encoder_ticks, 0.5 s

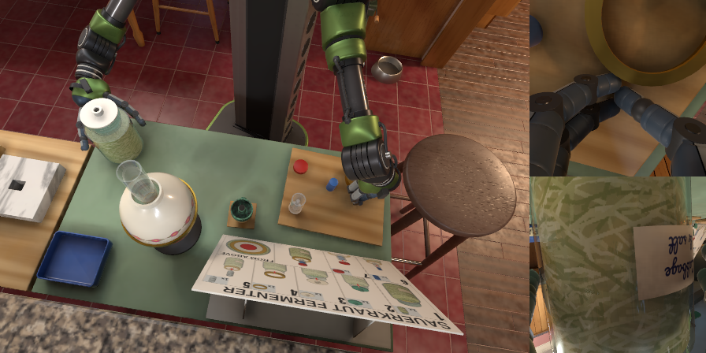R joints 28 -9 60 108 -46 126, 439 -176 841, 48 81 -34, -86 51 0, 126, tips 0 -75 146, 12 74 147, -12 74 147. L joints 39 -8 78 -42 -72 -81, 273 464 789, 0 0 -100, -55 83 0, 0, tips 0 6 145, 12 -6 146, -12 -4 147. Torso joints 799. Base. Camera 661 332 1534, -39 -14 -91, -46 89 6
2363,1940,2731,3281,1522,3485,126,0,-75,146,12,74,147,-12,74,147,2486,1958,2936,1567,1233,1131,0,0,6,145,12,-6,146,-12,-4,147,799,0,0,2048

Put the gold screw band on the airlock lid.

2363,1940,2730,3281,1521,3485,126,0,-75,146,12,74,147,-12,74,147,2486,1943,3007,1579,1175,1110,111,0,64,146,12,-64,147,-12,-63,147,799,0,0,2048
